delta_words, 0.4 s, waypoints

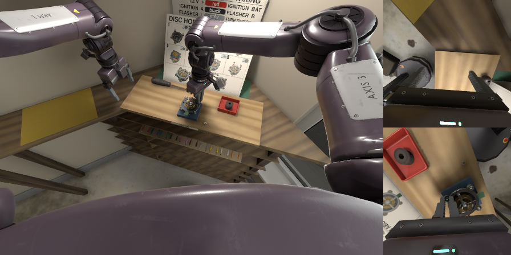R 34 513 445, 0 100 0, -66 0 -75, 9. L -296 476 476, 0 100 0, 32 0 95, 110. Base. Camera 589, 0 87 50, 100 0 0

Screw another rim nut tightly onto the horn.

R up 1 near 1 cw 16 close 9 L near 1 tipaway 0 B500500500
